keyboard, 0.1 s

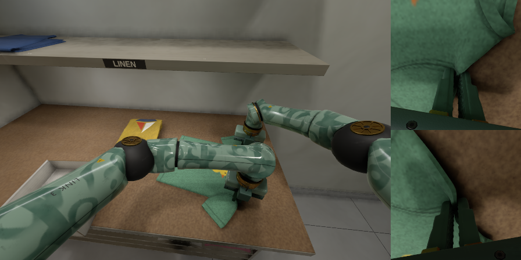R 210 502 450, -5 100 1, 95 5 -30, 8. L 140 502 241, -6 100 2, 95 6 -29, 8. Base. Head 6 40. Camera 516, 0 65 76, 100 0 0

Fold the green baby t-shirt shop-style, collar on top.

R> a1 x5 L> a2 x5
